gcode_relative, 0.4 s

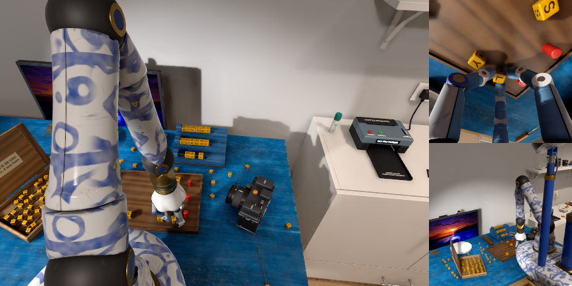R 340 -40 35, 2 -8 -100, 16 -98 8, 19, tips 0 -18 147, 16 9 147, -15 9 148. Base. Camera -78 -167 731, 73 3 -68, 7 -100 3

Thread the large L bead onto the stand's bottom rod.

G91 G1 X0.0 Y0.1 Z3.0 A0.0 B0.0 C0.0 S2.9
M100 (thumb) 0.0 -0.2 -1.1
M100 (index) -3.0 -2.0 -2.3
M100 (middle) 3.0 -1.2 -2.0
